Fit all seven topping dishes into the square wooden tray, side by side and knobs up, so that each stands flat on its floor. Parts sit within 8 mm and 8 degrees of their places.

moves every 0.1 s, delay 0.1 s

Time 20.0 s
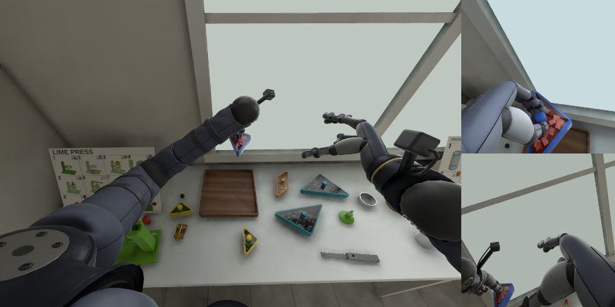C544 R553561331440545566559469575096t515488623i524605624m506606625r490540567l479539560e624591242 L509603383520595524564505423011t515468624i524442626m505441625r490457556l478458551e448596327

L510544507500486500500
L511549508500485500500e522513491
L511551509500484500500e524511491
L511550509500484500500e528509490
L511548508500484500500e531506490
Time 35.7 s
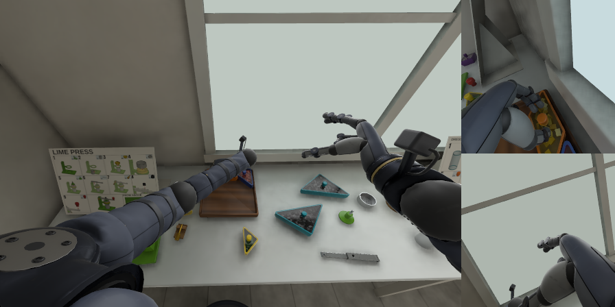C544 R553561331440545566559469575096t515488623i524605624m506606625r490540567l479539560e624591242 L491662393495594534600506496034t515478625i523428626m506429625r490459564l478460558e465607318

L519481487500512500500l501500501
L526488482500516500500r500501501
L529493480500518500500
L531496479500518500500
L531496479500518500500
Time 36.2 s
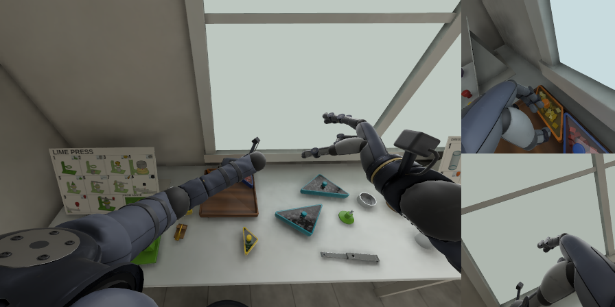C544 R553561331440545566559469575096t515488623i524605624m506606625r490540567l479539560e624591242 L506655384505594534594506467034t515478625i523428626m506429625r490460566l479461559e460612315

L531496479499519500500e496504497
L530496480499519500500e496502499
L530496480500518500500e499502498
L531496480500518499500e500502497
L531495480500519499500e501501498
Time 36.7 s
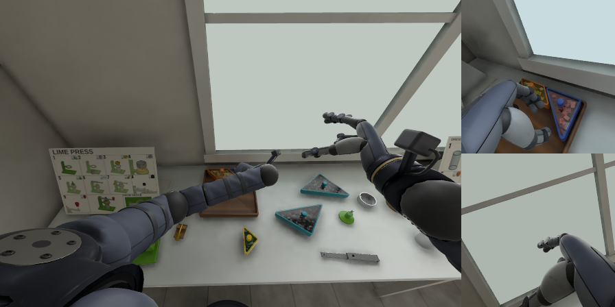C544 R553561331440545566559469575096t515488623i524605624m506606625r490540567l479539560e624591242 L523653372517594530577506436034t515478625i523428626m506429625r490460566l479461559e459613313

L531496480499519500500e502501499
L531496480499519500500e504500500
L531496480500519500500e504500500
L530498480500518500500e505499500
L530499480500518500500
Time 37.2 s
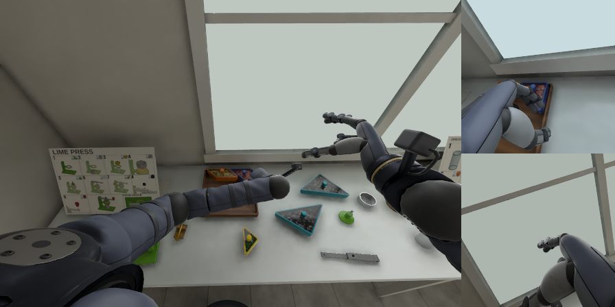C544 R553561331440545566559469575096t515488623i524605624m506606625r490540567l479539560e624591242 L541651361526594521549506413034t515478625i523428626m506429625r490460566l479461559e462613313

L531499480500519500500
L531500480500519500500
L531503480500519500500
L531507481500518500500e509497501
L531510480499518500500
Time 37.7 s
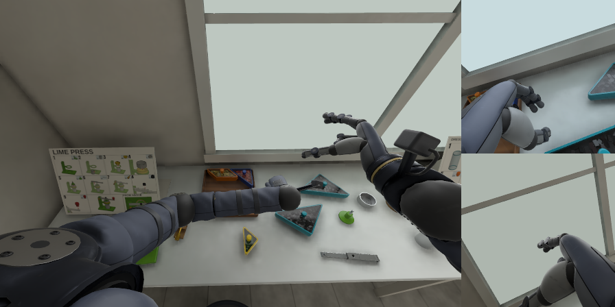C544 R553561331440545566559469575096t515488623i524605624m506606625r490540567l479539560e624591242 L559653349531594511515506401034t515478625i523428626m506429625r490460566l479461559e467612312

L531511481499519500500
L530512481500518499500
L528511482500517499500
L523509485500514500500
L518506489500510500500e509496500
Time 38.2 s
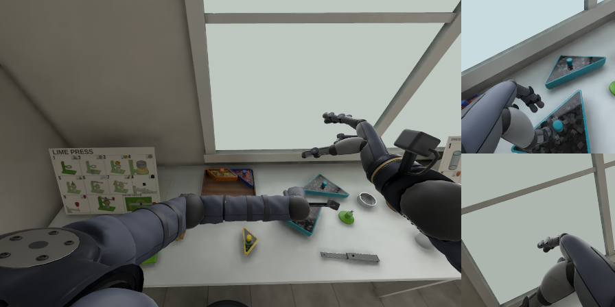C544 R553561331440545566559469575096t515488623i524605624m506606625r490540567l479539560e624591242 L575659339532595500483506402034t515478625i523428626m506429625r490460566l479461559e473612311

L509504494500505500500
L502501498500502500500
hold
hold
hold
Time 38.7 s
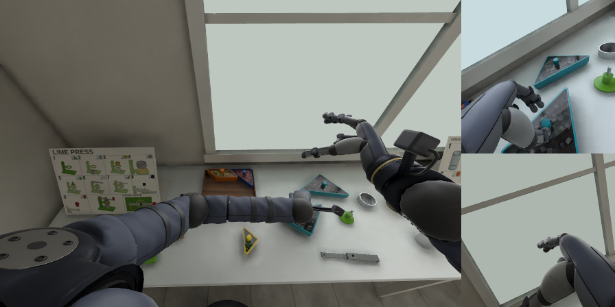C544 R553561331440545566559469575096t515488623i524605624m506606625r490540567l479539560e624591242 L577660337532595498478506403034t515478625i523428626m506429625r490460566l479461559e475611311

L501513501
L501524501499500499500
L501521500
L500512500
L500506499
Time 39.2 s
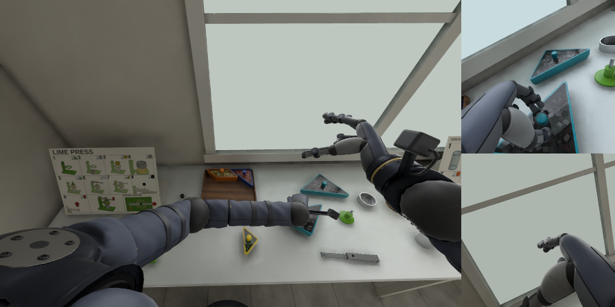C544 R553561331440545566559469575096t515488623i524605624m506606625r490540567l479539560e624591242 L577668338533594497478505403034t515478625i523428626m506429625r490460566l479461559e475613308

hold
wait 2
Lt500495500i500506500m500505500
hold
Lt500495500i500506500m500505500
Lt500495500i500506500m500505500
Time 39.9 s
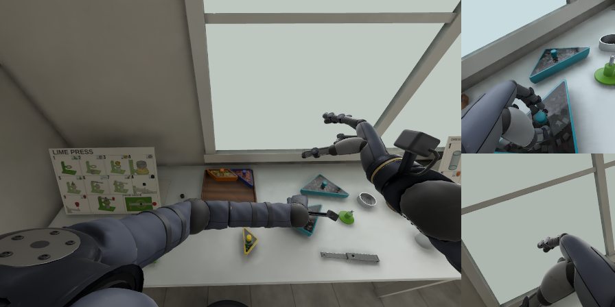C544 R553561331440545566559469575096t515488623i524605624m506606625r490540567l479539560e624591242 L577669338533594497478505403025t515474625i523433626m506433625r490460566l479461559e475614308

Lt500495500i500506500m500505500
Lt500496500i500506500m500505500
Lt499500500i500506500m500505500
Li500502499m500505500
Lt501492498i499504498m500502499
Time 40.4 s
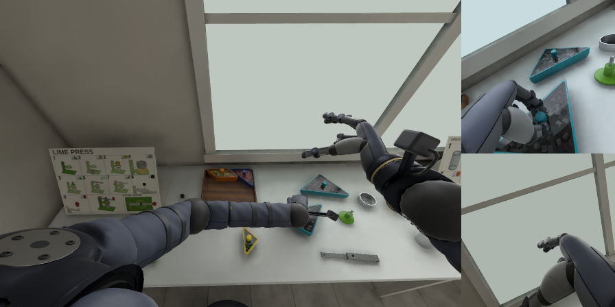C544 R553561331440545566559469575096t515488623i524605624m506606625r490540567l479539560e624591242 L577669338533594498478505403015t515471625i524441626m506440626r490460566l479461559e475614308

Lt502483495i499506497m499503497r500500497l500500498
Lt502478493i499508497m499506496
Lt502480493i499509497r500500497l501500497
Lt502482494m500508497r500500497
Li498509497l501499498
Lr500500497l500500498
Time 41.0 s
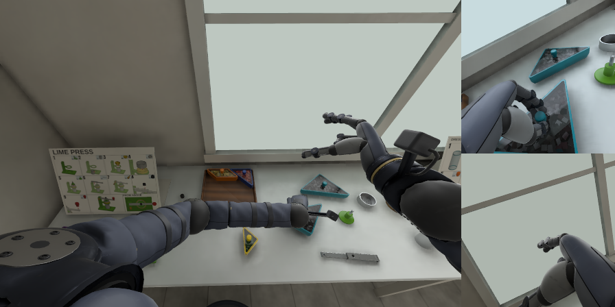C544 R553561331440545566559469575096t515488623i524605624m506606625r490540567l479539560e624591242 L577669338533594497478505403012t515467624i524441625m506440625r490460561l479460555e475614308

hold
L500496500r500499497l500500498
L500491500
L500483500
L500475500r500499498l500499498e498493510
L499466500e498490512
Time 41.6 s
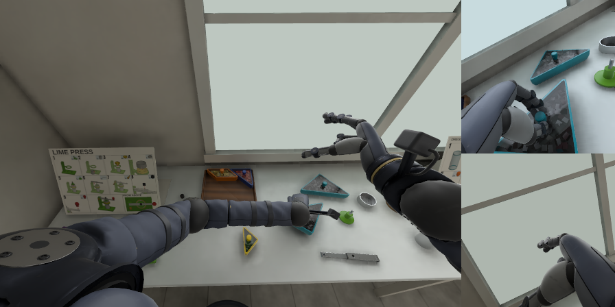C544 R552561331440545566559469575096t515488623i524605624m506606625r490540567l479539560e623591242 L577664337533594497478505403012t515467624i524441625m506440625r490459558l478460553e475612310

L499459501e499489512
L497458504500496500500r500498499l500499499e500489511
L492460508500491500500e502491509
L488466513500486500500e503492506
L486473515500483500500
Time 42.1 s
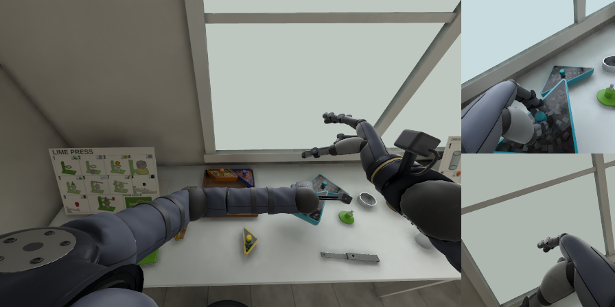C544 R553561331440545566559469575096t515488623i524605624m506606625r490540567l479539560e623591242 L575643340533594501487505401012t515467624i524441625m506440625r490457556l478458550e474607315

L487478515500483500500
L487480515500484500500
L488483514500486501500
L491486511501488501500
L494491507501492500500
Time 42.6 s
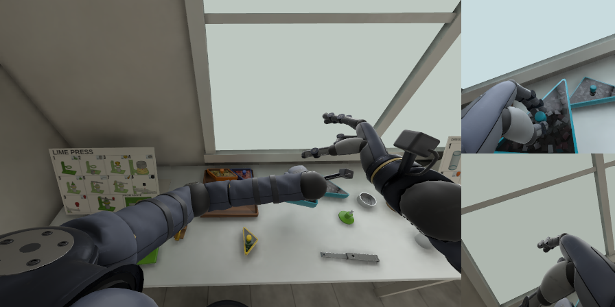C544 R553561331440545566559469575096t515488623i524605624m506606625r490540567l479539560e624591242 L568632349531594510517505402012t515467624i524441625m506440625r490457556l478458550e478605316

hold
L499498500
hold
hold
B500500503
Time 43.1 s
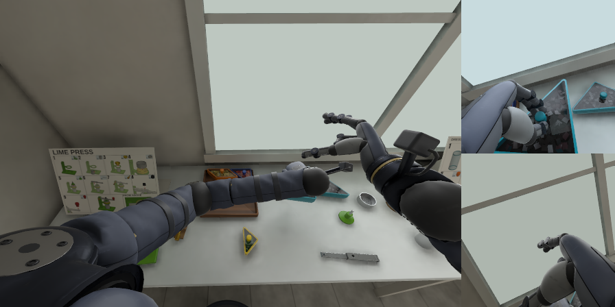C544 R553561331440545566559469575096t515488623i524605624m506606625r490540567l479539560e624591242 L567631350531594513522506403012t515467624i524441625m506440625r490457556l478458550e478604316

Lt503482494i498510497 B500500513
B500500528
L497499501 B500500543
R496500502 B500500554
B500500563
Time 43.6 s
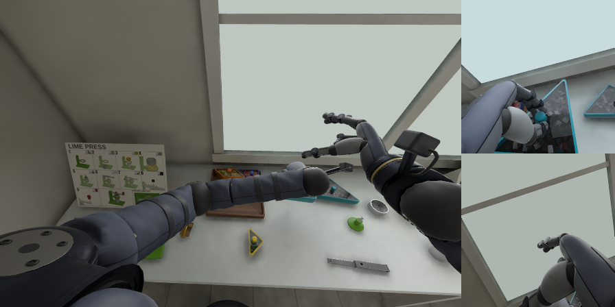C544 R552561331440545566559469575096t515488623i524605624m506606625r490540567l479539560e622591245 L566631351531594513522506403012t515467624i524442626m506440625r490457556l478458550e475605316

B500500568
L499498499 B500500571
L499498499 B500500570
B500500567
B500500560
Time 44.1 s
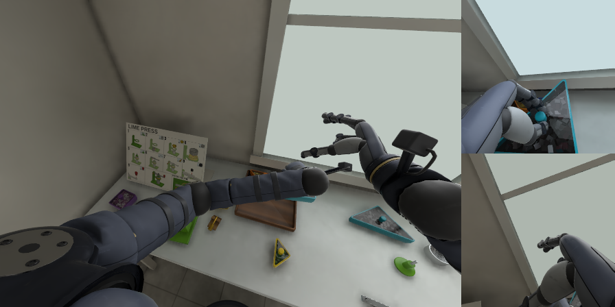C544 R552561331440545566559469575096t515488623i524605624m506606625r490540567l479539560e623591245 L566631351531594513522506403012t515467624i524442626m506440625r490457556l478458550e475605315

B500500551
B500500540
L501498498 B500500526
L502498497 B500500511
R502500497
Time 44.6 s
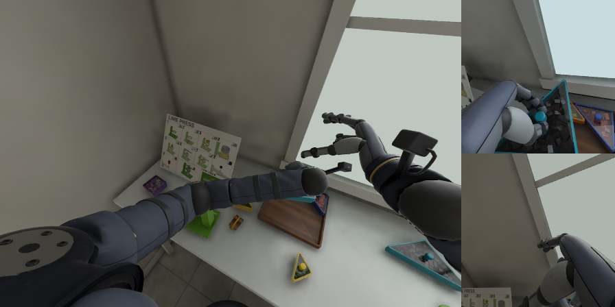C544 R552561331440545566559469575096t515488623i524605624m506606625r490540567l479539560e624591242 L567631350531594512522506403012t515467624i524442626m506440625r490457556l478458550e478605316

L502499498
R501499499
R499499500
hold
hold
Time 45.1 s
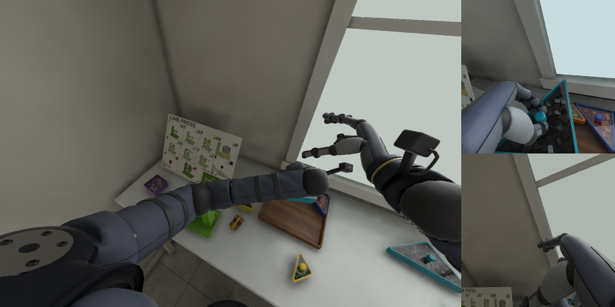C544 R553561331440545566559469575096t515488623i524605624m506606625r490540567l479539560e623591242 L567631350531594513522506403012t515467624i524442626m506440625r490457556l478458550e478605316

hold
hold
L497503502500497500500
L494508505500493500500
L491512507500490500500
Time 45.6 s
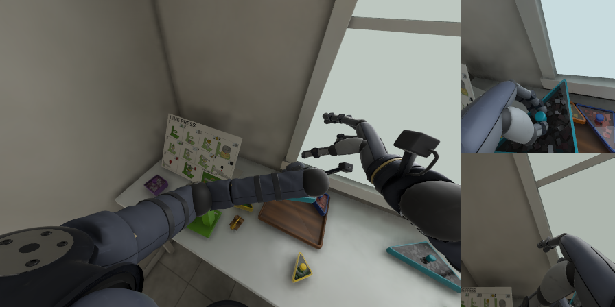C544 R552561331440545566559469575096t515488623i524605624m506606625r490540567l479539560e623591242 L566632351530594514525506403012t515467624i524442626m506440625r490457556l478458550e478605315

L490514508500488500500t504482494i497510496m500508496
L489517509500486500500
L488519510500485500500
L488519511500485500500
L488517510500486500500
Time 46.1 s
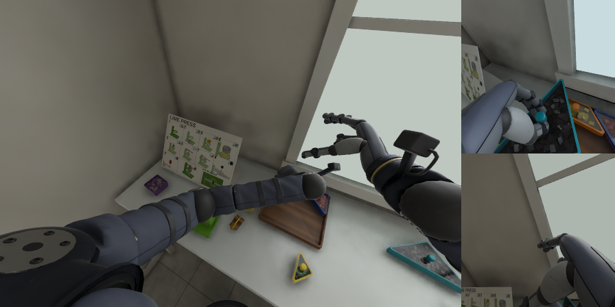C544 R552561331440545566559469575096t515488623i524605624m506606625r490540567l479539560e623591242 L560642357526594520548506413012t516468624i523441626m506441624r490457556l478458550e481608311

L490514508500489500500e504499499
L493510506500492500500e502496503
L496504503500495500500e501497502
hold
hold
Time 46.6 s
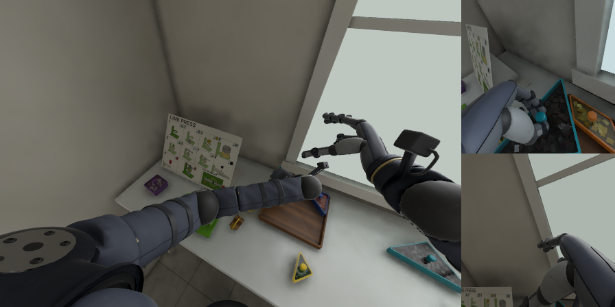C544 R553561331440545566559469575096t515488623i524605624m506606625r490540567l479539560e623591242 L556648360522594524562505422012t516468624i523441626m506441624r490457556l478458550e482607311

Lt501482494m500507497
hold
hold
L500498500
hold
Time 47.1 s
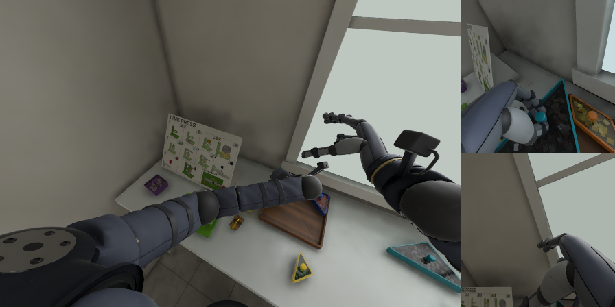C544 R553561331440545566559469575096t515488623i524605624m506606625r490540567l479539560e623591242 L556648360522594524562505421012t516468624i523441625m507441625r490457556l478458550e482607311

hold
hold
L500502499500504499500
L500506499500506499500
L499511499500504500500
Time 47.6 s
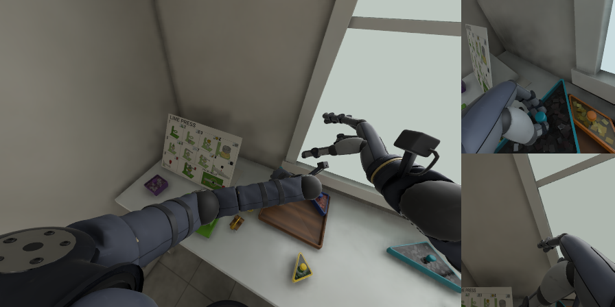C544 R552561331440545566559469575096t515488623i524605624m506606625r490540567l479539560e623591242 L556649360524594523559505419012t516468624i523441625m507441625r490457556l478458550e480608311

L499513499
L499515499
L500516499
L500517500
L500516500e501498501
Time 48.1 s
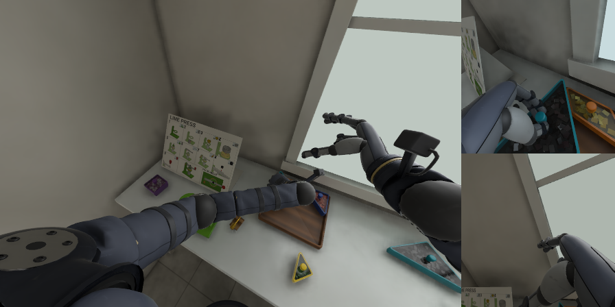C544 R553561331440545566559469575096t515488623i524605624m506606625r490540567l479539560e623591242 L556659360524594523557505418012t516468624i523441625m507441625r490457556l478458550e481610308

L499514499e501495505
L499512500e501497502
L500511499e502499500
L500508499e502498501
L500503500e501499502
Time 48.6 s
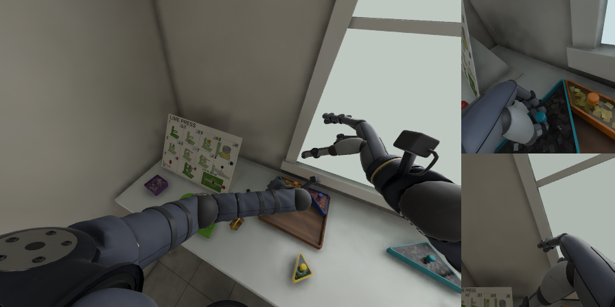C544 R552561331440545566559469575096t515488623i524605624m506606625r490540567l479539560e623591242 L556666360524594523557505418012t516468624i523441625m507441625r490457556l478458550e482609309

Le500500501
L499499499
hold
Rt500504501i500493501m500496500 L500500500t501486496i499507498m499505498
Rt500512501i500485501m500488500 Lt500495499i500503499m500502499
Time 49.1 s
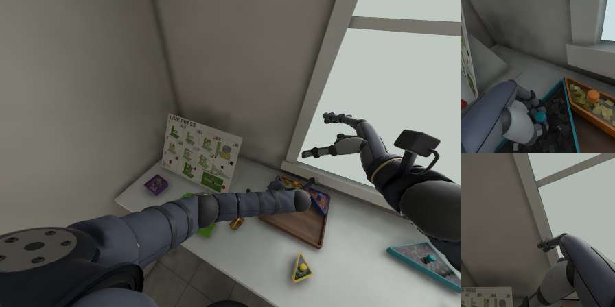C544 R553561331440545566559469575096t515489623i524603625m506605625r490540567l479539560e624591242 L556667360524594523557505418012t516468624i523441625m507441625r490457556l478458550e482609310

Ri500486500m500488500 Lt500501500i500499500m500499500
Rt500513500i500489500m500488500 Lt500502500i499498500m501498500
Rt500512500i500488500m500488500 Lt500503500i499497500m500497500
Rt500513500i500488500m500488500 Lt500504500i500496500m500496500
Rt500513500i500488500m500488500 Lt500508500i500489500m500490501r500502504l501502504
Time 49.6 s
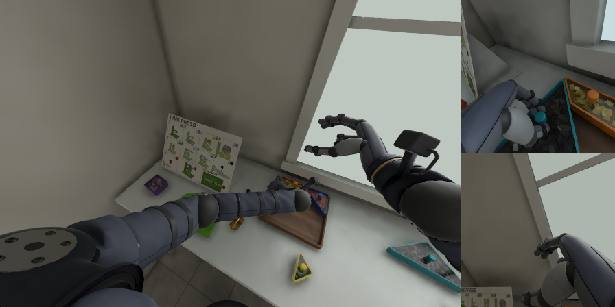C544 R553561331440545566559469575058t515509624i524580625m506585625r490540567l479539560e624591242 L557667360524594523557505418020t515472625i523438626m507437625r490457556l478458550e482609310

Rt500511500i500495500m500488500 Lt500506500l500501503
Rt500509500i500495500m500495500 Li500494500r500502507l501502505
Rt500502500m500495500 Lm499499500r500500504
Rt500502500 Lr500500504l500500502
Rt500503499i500498499m500497499r500500499 Ll500500502
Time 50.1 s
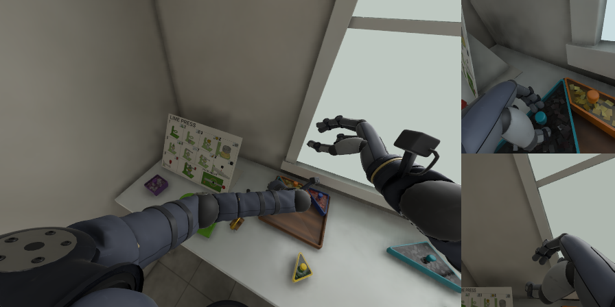C544 R553561331440545566559469575037t515520624i524572625m506573625r490540567l479539560e624591242 L557667360524594523557505418034t515478625i523428626m506429626r490459563l479461556e482609310

Rt500502500i500499500m500499500 Lr500500502
Rt500505500i500497500m500497500 Ll500500502
Rt500499500i500501500m500501500 L499498500r500501501l500500502
Rt500499500i500501500m500501500 L498488500r500501501
Rm500501500 L496477500500499500500
L486471502500497500500
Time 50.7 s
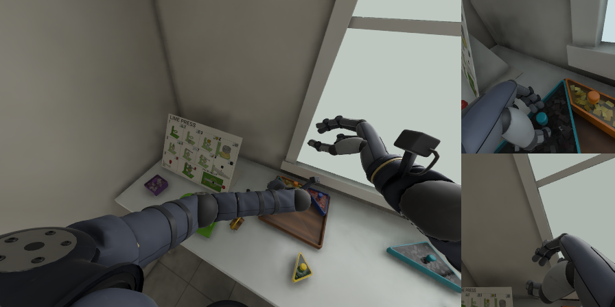C544 R552561331440545566559469575034t515523624i524571625m506572625r490540566l479539560e623591242 L556663360524594523557505418034t515478625i523428626m506429626r490460566l478461559e480608311

L474469503499494500500
L464471504499492500500e472497514
L456473506500490500500e468497513
L453474506500489501500e467498510
R499501500 L453475506500489501500e468498508
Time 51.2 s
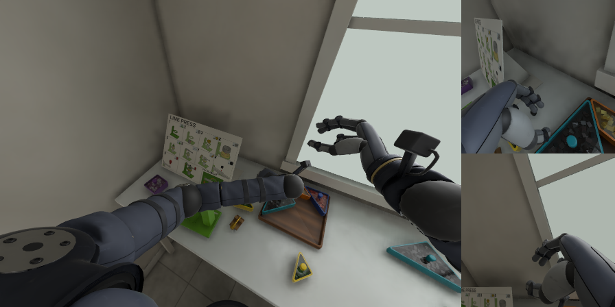C544 R553561331440545566559469575034t515522624i524571625m506572625r490540566l479539560e624591242 L538647362521594526568505427034t515478625i523428626m506429626r490460566l478461559e464607318

R496509502498502499500 L453474506500489501500e469497507
R493518504497503497500 L454475506500489500500e467487514
R490523505496503496500 L457481506499490500500e465464528
R489525506495504496500 L460488506499491501500e466454530
R488529507494505496500 L457492506499490501500e467461520
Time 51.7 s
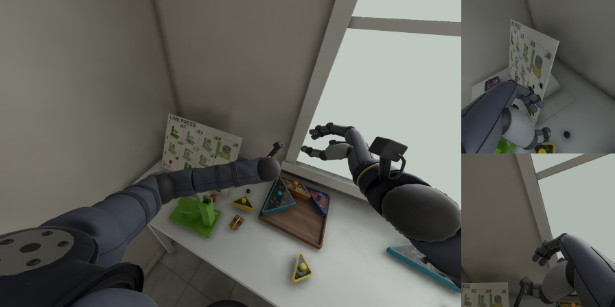C544 R549569332445551566561470574034t515522624i524571625m506572625r490540566l479539560e619595246 L513634366516594529581505441034t515478625i523428626m506429626r490460566l478461559e446595328

R486536508493506496500 L452496506499489500500e465474509
R483542509492507495500 L448498506499488500500e463483501
R481544510491507494500 L446499506500487501500e463485497
R481544511490507494500 L446500507500487501500e463487494
R482545511490507495500 L447501507499488500500e464490491
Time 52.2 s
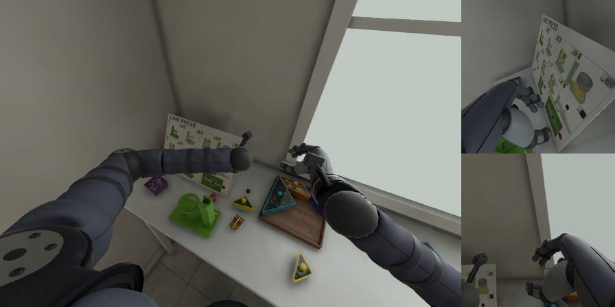C544 R541592338458565563567475570034t515522624i524571625m506572625r490540566l479539560e606604255 L485633369508595532592505461034t515478625i523428626m506429626r490460566l478461559e425584328

R482545511491507496500 L448500507499488500500e465490489
R482544510491507496500 L448499507500488501500
R483544510490507496500 L447502507500488500500
R482544511490507496500e471509512 L447508506500488500500
R482545511490507496500e471507512 L449513507500488501500
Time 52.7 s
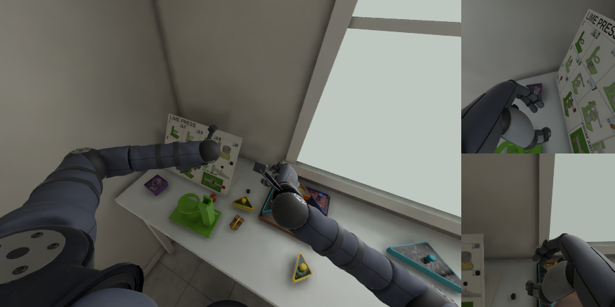C544 R532617343471579554574482565034t515522624i524571625m506572625r490540566l479539560e590611261 L455634373501595532598505483034t515478625i523428626m506429626r490460566l478461559e406579321

R483544511490507496500e469507511 L451518507499488501500
R483544511490507497500e467507510 L452520506500489500500
R483544511490507498500e466505509 L452521506500489500500
R483544510490507498500e468500512 L452521506500489500500
R483543510491506498500e473491519 L453521506500489500500
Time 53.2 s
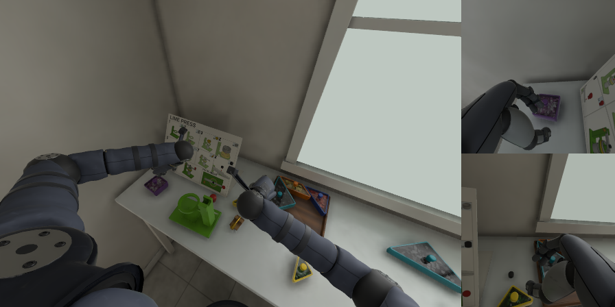C544 R522643349483590541582489557034t515522624i524571625m506572625r490540566l479539560e572614267 L428645376494595531600505505034t515478625i523428626m506429626r490460566l478461559e397577314

R486537510492506498500e478485522 L458519505500490500500
R490529508493505499500e480485518 L467515504500492500500
R494520505495503500500e485490511 L477510503500495501500
R497509501497501500500e493495505 L490504501
R500502499
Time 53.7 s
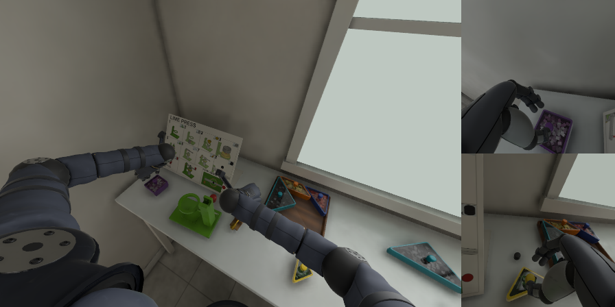C544 R516660353488594531586494551034t515522624i524571625m506572625r490540566l479539560e563608274 L409653378489595529598505519034t515478625i523428626m506429626r490460566l478461559e395577311

R501499499500500500500 L501498499500500500500
R501500500
R501505501
R501517501e500497503
R502523500e499497503
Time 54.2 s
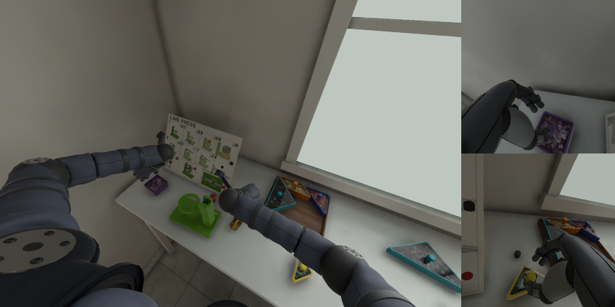C544 R516662353488595530586494551034t515522624i524571625m506572625r490540566l479539560e562608275 L409653378489595529598505519034t515478625i523428626m506429626r490460566l478461559e395577311

R502518500
R500511499 L501500500
hold
hold
R501500500
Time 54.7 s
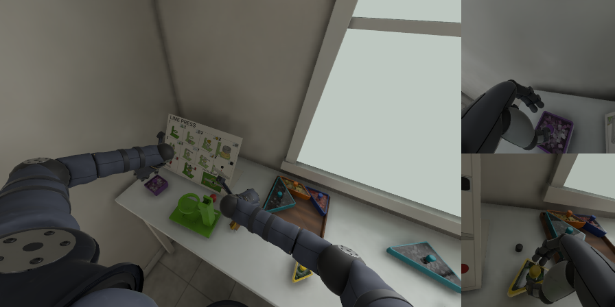C544 R517669353488595530586494551034t515522624i524571625m506572625r490540566l479539560e561608275 L409653378489595529598505519034t515478625i523428626m506429626r490460566l478461559e395577311

hold
hold
Rt500502500i500498500m500498500
Rt500504500i500496500m500495500
Rt500504500i500496500
Rt500504500i500496500m500495500
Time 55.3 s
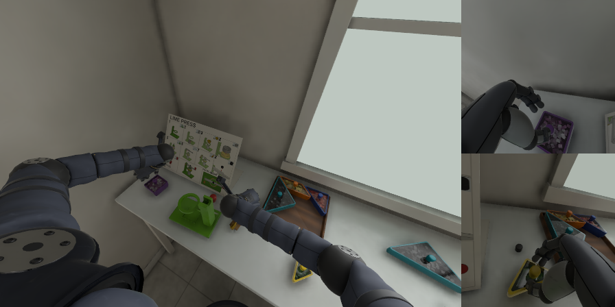C544 R517669353488595530586494551028t515525624i524569625m506568625r490540566l479539560e561608275 L409653378489595529598505519034t515478625i523428626m506429626r490460566l478461559e395577311

Rt500503500i500496500m500495500
Rt500503500i500496500m500495500
Rt500503500i500496500m500495500
Rt500504500i500496500m500495500
Rt500504500i500496500m500495500
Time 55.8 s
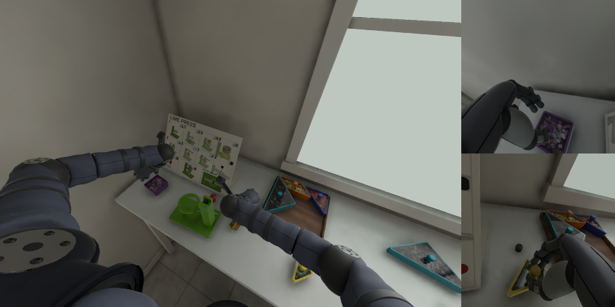C544 R517669353488595530586494551017t515530624i524562625m506561625r490540566l479539560e561608275 L409653378489595529598505519034t515478625i523428626m506429626r490460566l478461559e395577311

Rt500499500i500495500m501500500
Ri500495500m500501500
R500500500t500507498i499498499m500496498
Rt501515496i499497498m499493497r500500497l500500497
Rt501512498i499499499m500495499
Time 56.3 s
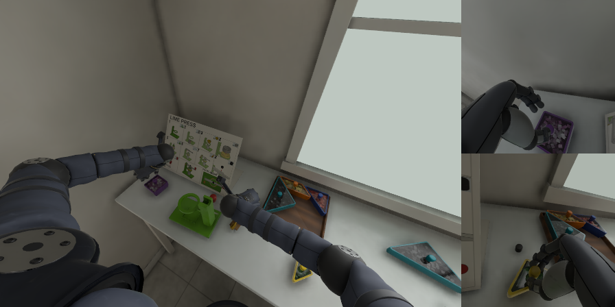C544 R517669353489595530586494551013t515531624i524559625m506559625r490540565l479539559e561608275 L409653378489595529598505519034t515478625i523428626m506429626r490460566l478461559e395577311

Rt501511497i499496498m500495498r500500497
Rt501512497i499494498m500494497r500500497l501501498
Rt501513496m500493497l501501498
Rr500500497l501501498
Ri499494498r500500497l500500498
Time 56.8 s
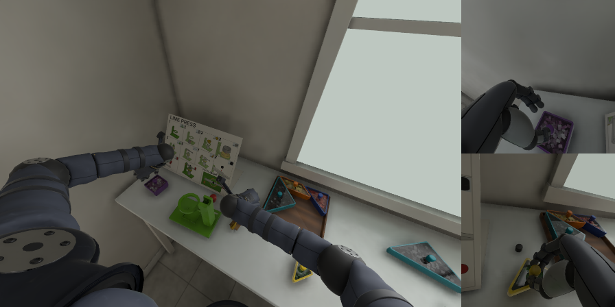C544 R517669353489595530586494551013t515532624i524560625m507559625r490540561l479540555e561608275 L409653378489595529598505519034t515478625i523428626m506429626r490460566l478461559e395577311

R500495500t501514496m499492497l500500498
R500488500r500501497l500500498
R500479500i499493498l500501498
R500471500t501515495m500492496
R502462499t501517494i498492497m500491495r500501499l500501499e514488508
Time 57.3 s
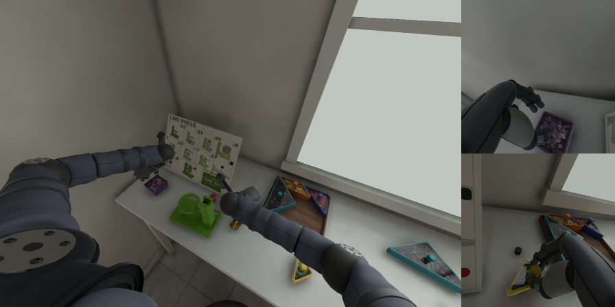C544 R517662353488595530586494551012t515532624i524559625m506559625r490541557l478541552e564606276 L409653378489595529598505519034t515478625i523428626m506429626r490460566l478461559e395577311

R505456498500498500500t501518494e520483511
R515464495500492500500r499502499e534484505
R528478491500485500500m499491496e550489494
R535488488500482501500e556491485
R536493487500481501500e555490480
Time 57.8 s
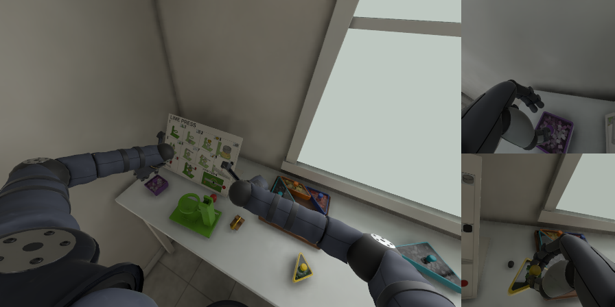C544 R526644350484594528577494564012t515532624i523559625m507559625r490543556l478542551e585599275 L409653378489595529598505519034t515478625i523428626m506429626r490460566l478461559e395577311

R536494488500481500500e552488477
R535495487500481500500e549486475
R534494488500481500500
R534495488500481500500
R535494488500481501500
